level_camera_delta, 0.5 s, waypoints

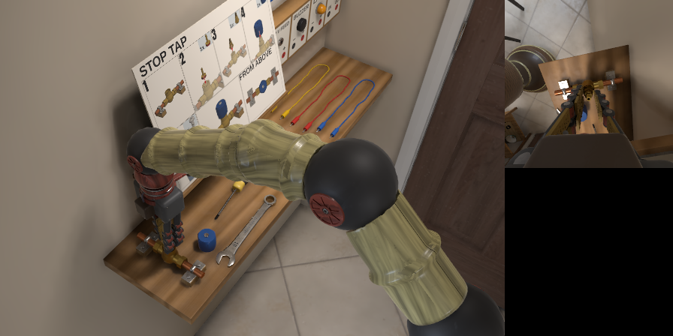R -155 947 658, 1 100 4, -73 -2 69, 23. Camera 1040, 2 74 67, 100 -3 0

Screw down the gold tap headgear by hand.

R500501500500478499487
